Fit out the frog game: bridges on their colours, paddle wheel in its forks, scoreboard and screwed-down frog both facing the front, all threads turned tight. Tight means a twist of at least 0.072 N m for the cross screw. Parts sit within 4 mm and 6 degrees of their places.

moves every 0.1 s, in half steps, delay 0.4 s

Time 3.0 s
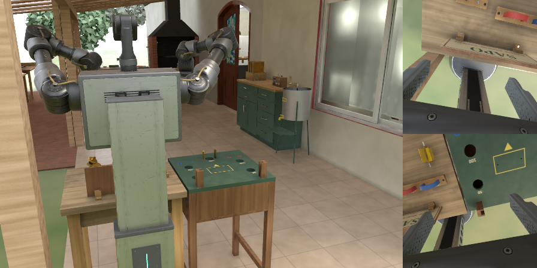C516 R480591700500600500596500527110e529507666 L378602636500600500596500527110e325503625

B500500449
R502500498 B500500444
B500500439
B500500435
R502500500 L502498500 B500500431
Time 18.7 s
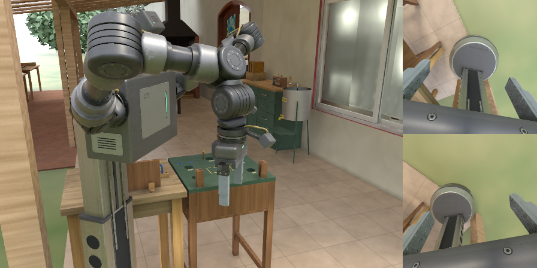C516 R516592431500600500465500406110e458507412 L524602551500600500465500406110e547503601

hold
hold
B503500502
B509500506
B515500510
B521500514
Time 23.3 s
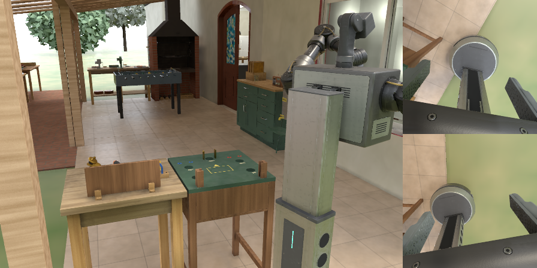C516 R778592577500600500556500417110e760507519 L685602654500600500556500417110e657503701

hold
hold
hold
hold
hold
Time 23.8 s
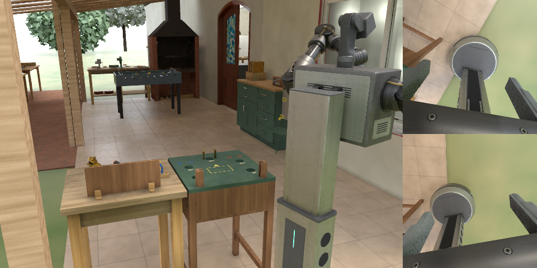C516 R779591577500600500556500417110e761507520 L686602654500600500556500417110e658503702

hold
hold
hold
hold
B502500502
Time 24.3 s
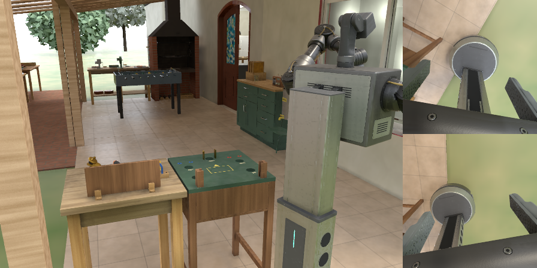C516 R779592578500600500556500417110e761507520 L685602655500600500556500417110e658503702

B505500504
B509500506
B512500508
B516500510
B519500513
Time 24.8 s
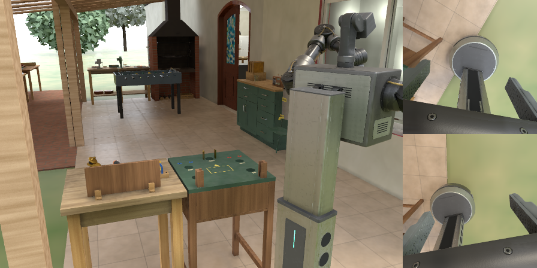C516 R779591579500600500557500418110e762507521 L685602655500600500557500418110e658503702

B522500515
B525500517
B529500520
B532501523
B535501526
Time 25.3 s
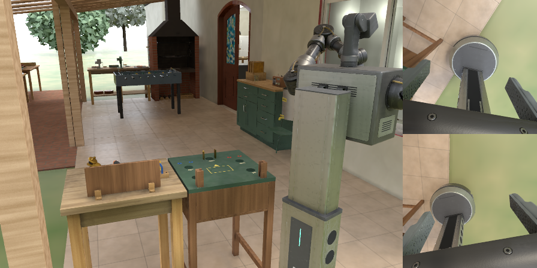C516 R785592590500600500560500420110e769507530 L688602662500600500560500420110e659503707

B537501527
R500500504 B541501529
L498500500 B544501533
B547501535
B549502537
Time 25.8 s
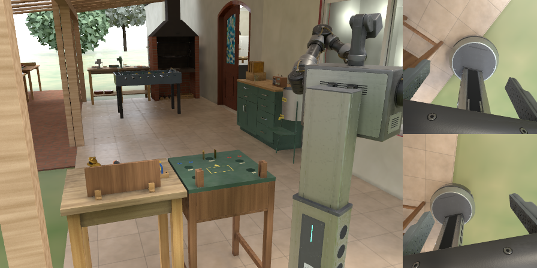C516 R797592612500600500566500425110e785507551 L694602676500600500566500425110e660503718

B551502540
L498500502 B554502541
B556502541
R498500502 B559502544
B561503546
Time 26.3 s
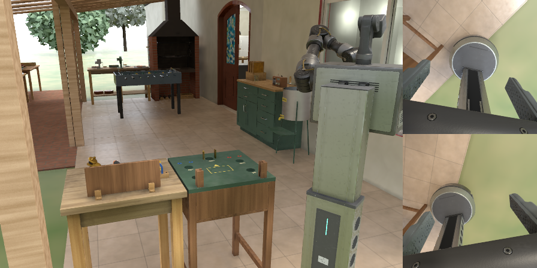C516 R810592648500600500575500434110e805507584 L700602698500600500575500434110e661503735

B564503549
B565503549
B567503549
B568503551
B569504552
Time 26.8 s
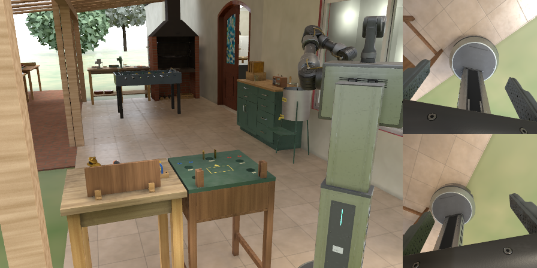C516 R820592696500600500585500447110e825507631 L703602727500600500585500447110e659503758

B571504554
B572504554
B574504554
B576504556
B576504556
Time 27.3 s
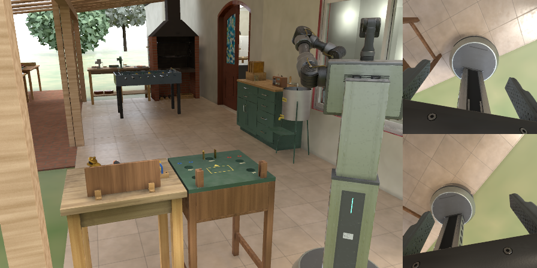C516 R822592753500600500593500465110e839507690 L701602762500600500593500464110e652503782

B577505558
B577505558
B578505557
B577504555
B578504556
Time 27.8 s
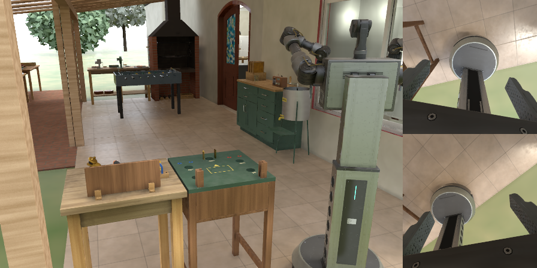C516 R811592814500600500599500484110e841507755 L692602798500600500599500484110e639503808

B577504556
B578505557
B577505557
B577504555
B576504554
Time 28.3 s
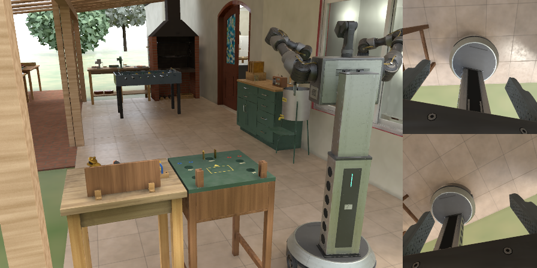C516 R787592875500600500600500506110e829507824 L673602833500600500600500506110e620503831

B576504554
B576504555
B574504552
B571503552
B571503551
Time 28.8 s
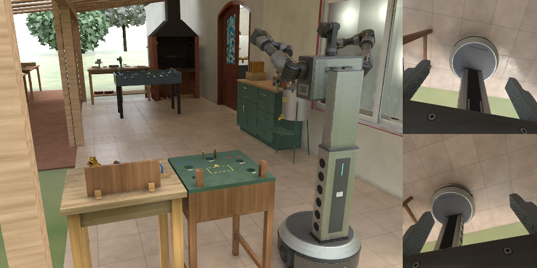C516 R750592928500600500596500528110e803507887 L648602863500600500596500528110e597503850

B569503550
B568503550
B566503548
B566503547
B563503545
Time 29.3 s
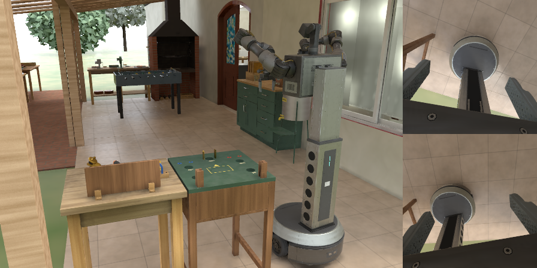C516 R706592970500600500589500546110e765507941 L620602886500600500589500546110e572503863

B560502544
B559502543
B557502541
B555502540
B551502538
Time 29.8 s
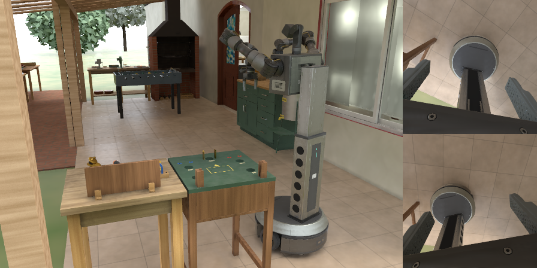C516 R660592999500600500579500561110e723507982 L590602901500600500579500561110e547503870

B548502536
B546502534
B543501530
B541501529
B537501527
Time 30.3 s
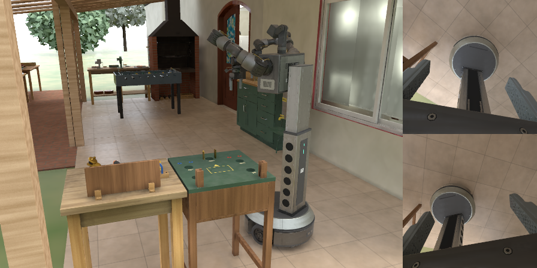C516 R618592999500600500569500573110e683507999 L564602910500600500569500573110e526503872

R502500500 B534501525
B532501522
B528501519
B525501517
R504498500 B522500515
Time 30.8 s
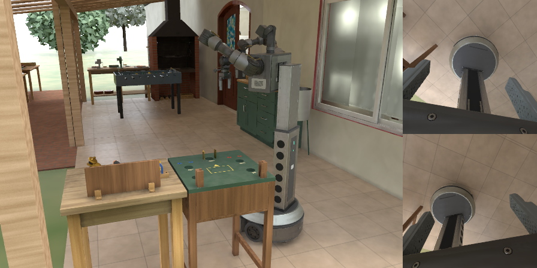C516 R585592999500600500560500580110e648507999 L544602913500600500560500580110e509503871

B518500512
L502500502 B515500511
B512500510
B509500508
L502498498 B505500506
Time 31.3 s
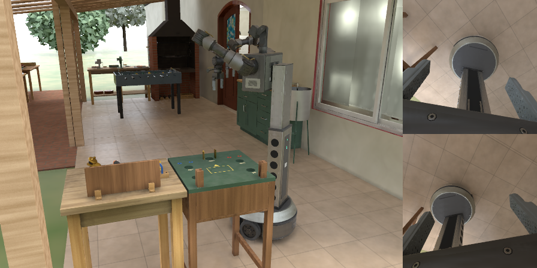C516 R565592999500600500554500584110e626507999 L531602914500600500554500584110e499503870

hold
hold
hold
hold
hold
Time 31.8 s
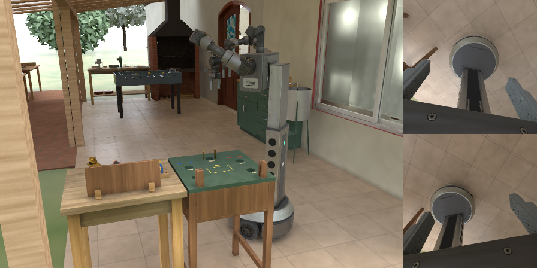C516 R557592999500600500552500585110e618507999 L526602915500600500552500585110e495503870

hold
B501500501
B504500503
B508500506
B513500510
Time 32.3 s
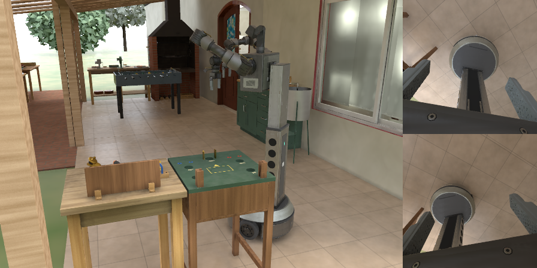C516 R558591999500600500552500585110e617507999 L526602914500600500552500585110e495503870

B517500514
B522500517
B526500520
B529501523
R498500500 B533501528
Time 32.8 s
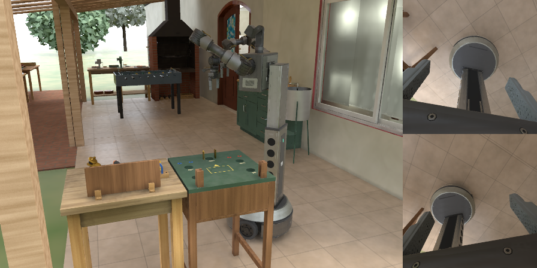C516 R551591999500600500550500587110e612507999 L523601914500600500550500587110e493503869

B537501530
R496500498 B541501533
B545501538
B548502541
L498500498 B552502545
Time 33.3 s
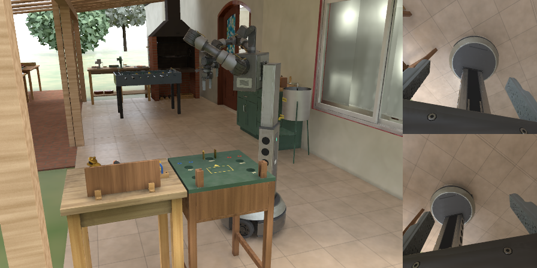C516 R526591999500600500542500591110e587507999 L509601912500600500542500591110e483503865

B554502546
B557502548
R498500498 L500500498 B560503552
B564503556
B566504556
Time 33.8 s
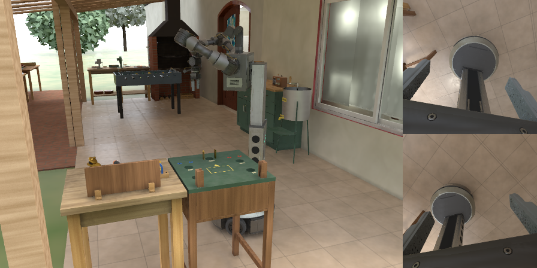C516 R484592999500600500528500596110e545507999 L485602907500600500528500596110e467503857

B568504557
B570504560
B572504559
B572504561
L502500498 B574505563
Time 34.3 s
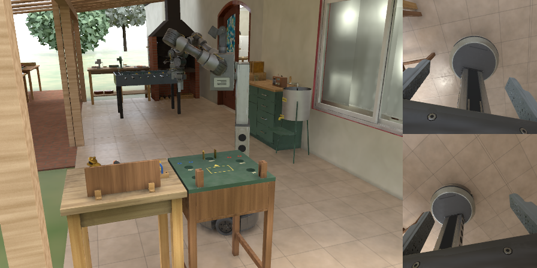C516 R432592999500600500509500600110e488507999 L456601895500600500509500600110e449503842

B575505564
B576505563
B578505564
B577505565
B576505564
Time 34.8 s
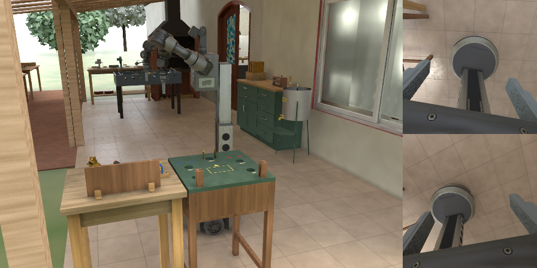C516 R375592983500600500486500599110e422507999 L426601873500600500486500599110e431503821

B576505564
B577505564
B575505563
B576505563
B573505560
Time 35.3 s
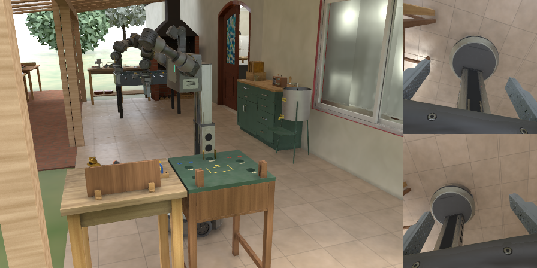C516 R324592938500600500463500593110e359507995 L399602844500600500463500593110e418503794

B573505559
B571504558
B568504554
B566504553
B565504552
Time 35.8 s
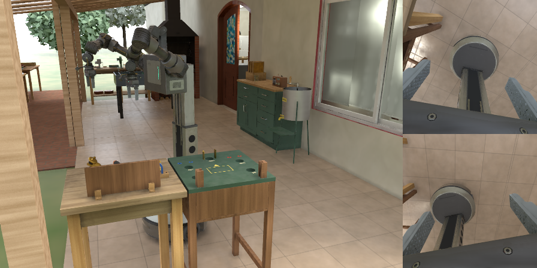C516 R286592883500600500442500581110e307507946 L382602809500600500442500581110e411503765

B563503549
B560503548
B557502545
B555502543
B551502539
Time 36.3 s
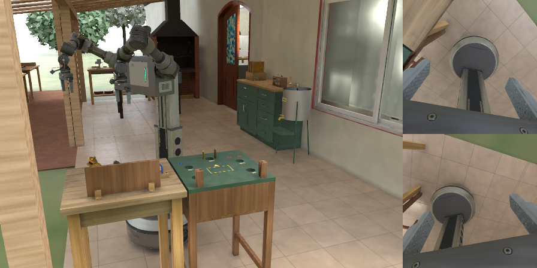C516 R264592828500600500426500567110e271507893 L374602776500600500426500567110e412503739

R502498504 B547502538
B544501535
B539501531
B536501529
B533501526
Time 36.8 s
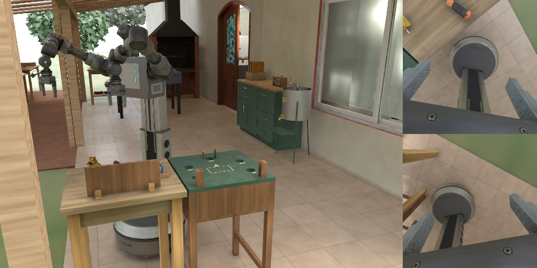C516 R255592780500600500415500553110e250507844 L372602748500600500415500553110e416503717

B530500522
B525500519
L498500502 B520500516
R499498506 B516500514
R501498508 B513500511
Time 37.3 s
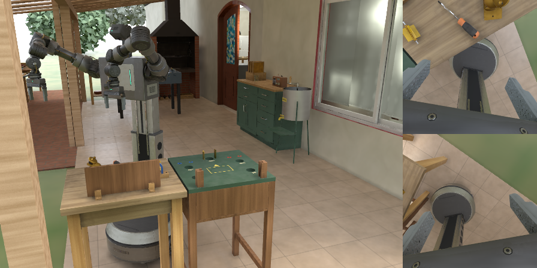C516 R254591748500600500410500543110e241507809 L374602729500600500410500543110e421503703

B508500508
hold
hold
L500498502
hold
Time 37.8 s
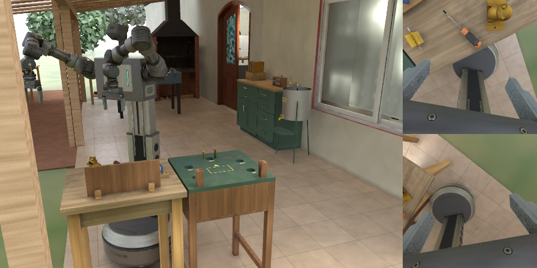C516 R254591733500600500408500539110e237507792 L374602720500600500408500539110e423503696

hold
hold
hold
hold
hold
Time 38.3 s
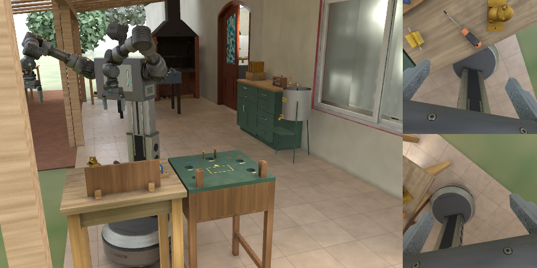C516 R254591733500600500408500538110e237507790 L374601720500600500408500538110e423503695

L523520488500476500460
L546542470500452500460
L570562454500430500460
L580568447500420500460e577558467
L586574446500414500466e584562473
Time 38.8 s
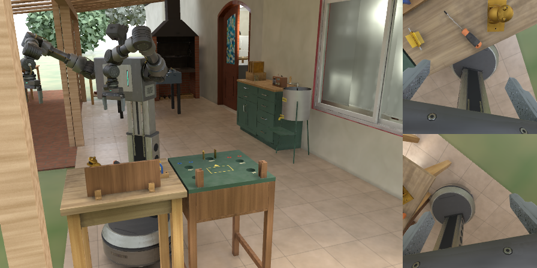C516 R254592733500600500408500538110e237507790 L375602720500600500407500538110e424503695

L586576448500412500500e588564478
L584574449498414500500
L584572447498414500500
L586574446500414500500e604588499
L586574446500414500500e603586507
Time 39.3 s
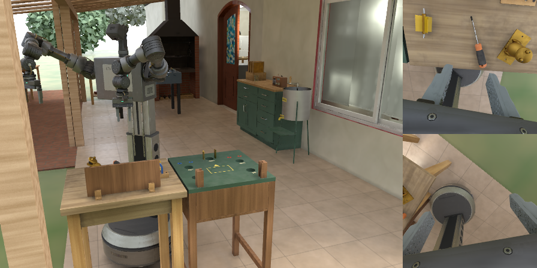C516 R255592732500600500408500538110e237507790 L392617709500600501402500478045e438515689

L586576446500412500500e600586515
L584574447498412498500e590580520
L578570451498412498500
L572564454498412498500
L561560461500420500500
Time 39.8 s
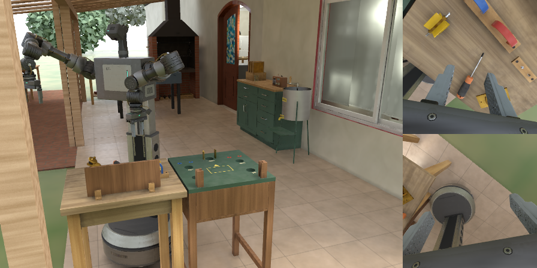C516 R254592732500600500408500538110e237507790 L412635696500600501441500419045e462534687

L553558465500430500500
L540560474498446500500e529544516
L530558481498462500500e519546512
L515538489498480500500e511534507
L506514495500492500500
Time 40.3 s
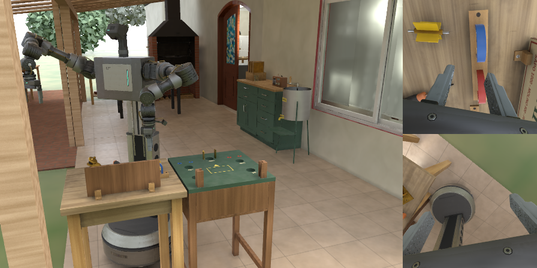C516 R254592733500600500408500538110e237507790 L429651686500600501508501400045e479549693

hold
hold
hold
L500500500
L500504500
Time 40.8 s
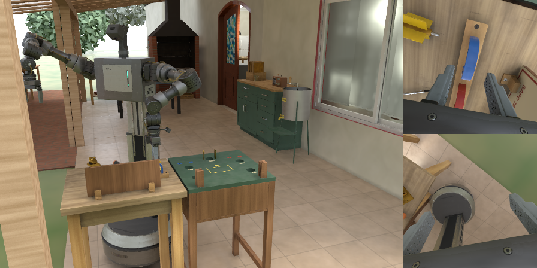C516 R254591732500600500408500538110e237507790 L434660682500600500531500405045e483557695

L500520500
L500540500
L500552498
L500556498498502500500
L500552498
L500544500
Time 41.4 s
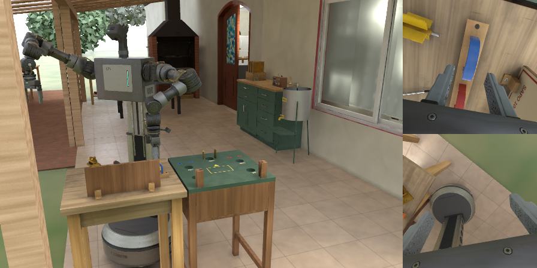C516 R254591733500600500408500538110e237507790 L434661682500600500530500405045e483558695

L500526500
hold
hold
L500500500500500502460
L500500500500500500460
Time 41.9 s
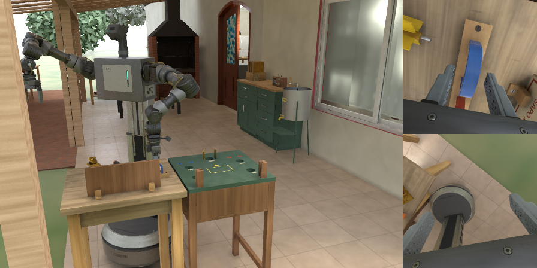C516 R254592732500600500408500538110e237507790 L434673682500600500530500404045e480565694

L500500500500500500460
L500498500500500500463
hold
hold
hold
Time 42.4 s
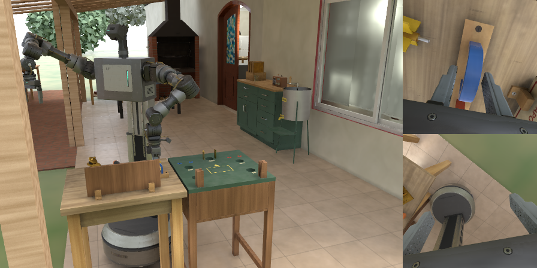C516 R254592733500600500408500538110e237507790 L434675682500600500529500404030e480566694

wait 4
L500472500
L500446500
L500424500e514452505
L503422506
L512428519
L523442536
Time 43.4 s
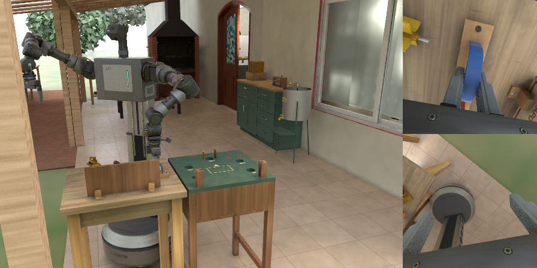C516 R254592732500600500408500538110e237507790 L434674682500600500530500404018e481565694

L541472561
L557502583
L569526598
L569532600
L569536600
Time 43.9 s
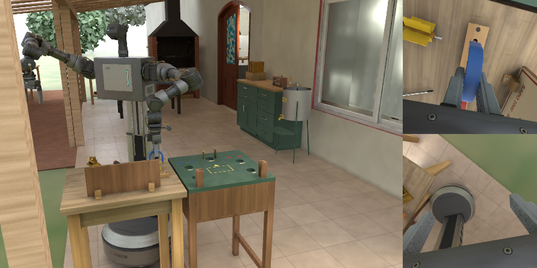C516 R254592732500600500408500538110e237507790 L436657685500600500529500404018e487556698

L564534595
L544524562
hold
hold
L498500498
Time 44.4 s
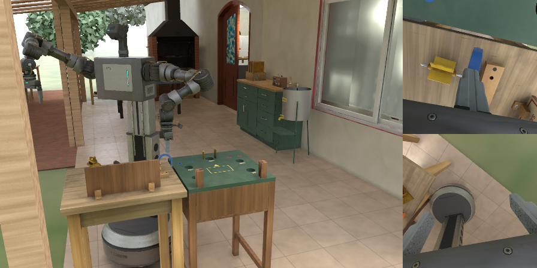C516 R254591733500600500408500538110e237507790 L451661707500600500529500404000e503560712

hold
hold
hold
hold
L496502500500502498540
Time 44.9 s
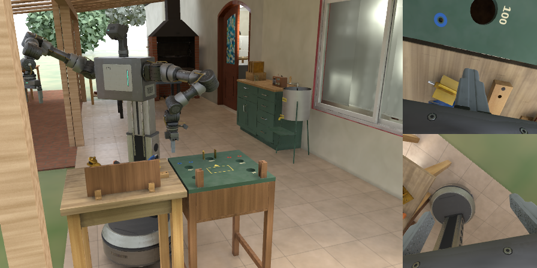C516 R254592732500600500408500538110e237507790 L456664715500600500529500404000e508561719

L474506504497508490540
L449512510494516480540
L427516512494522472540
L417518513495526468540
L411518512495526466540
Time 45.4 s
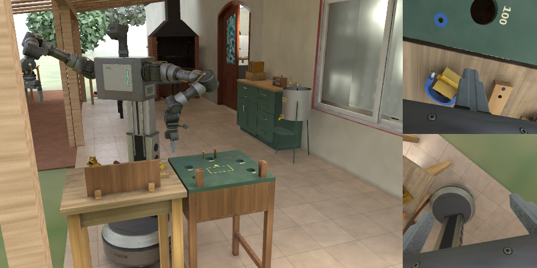C516 R255591733500600500408500538110e237507790 L456664715500600500529500404000e508561718

L413518516495526464540
L417516515495524466528e239548456
L429514514497522470500e282530487
L449510510498516478500e342510502
L472506506e414502505
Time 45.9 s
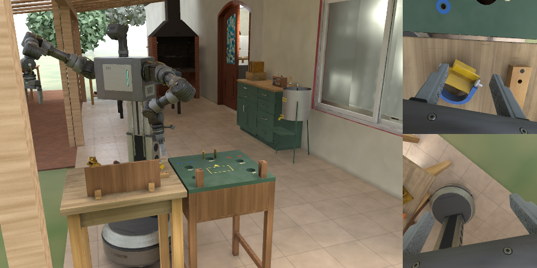C516 R254592732500600500408500538110e237507790 L440668717520598494511492401068e468571689

hold
hold
hold
L512514499497502508500e512502499
L520528498491504515500e522512500
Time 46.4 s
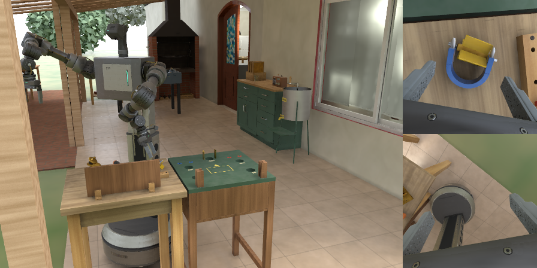C516 R254592733500600500408500538110e237507790 L425671720539591487494489401096e423577684

L524536496491504517500e534518503
L520536496495502512500e537520505
L516534495497502506500e534522503
L511532493e530520503
L509532493
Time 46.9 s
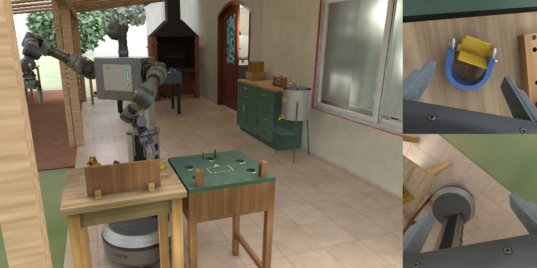C516 R254592733500600500408500538110e237507790 L427673720535592485493486401096e424578684

L507530493e535522507
L506520497e529518506
L504508498
hold
L498500500500500500460
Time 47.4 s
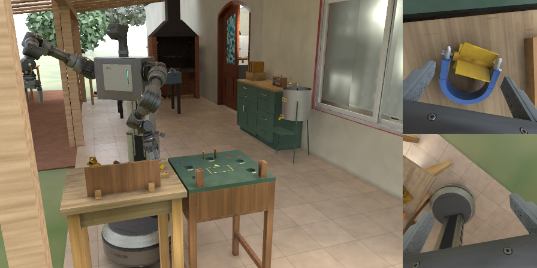C516 R254591733500600500408500538110e237507790 L431681718530594481493483402096e432583685

L498500500500500500460
L500500500500500500460
L500500500500500500460
L502500500500500500490
L500500500500500500490
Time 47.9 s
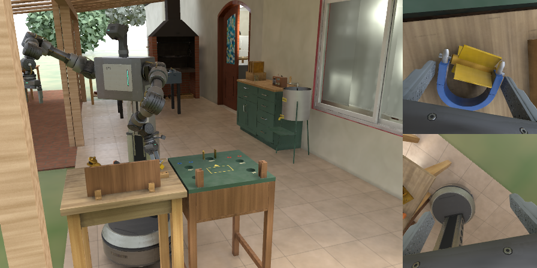C516 R254591733500600500408500538110e237507790 L432684718529594481493483402096e435586686

L500500500500500500490
hold
hold
hold
hold
L500474502
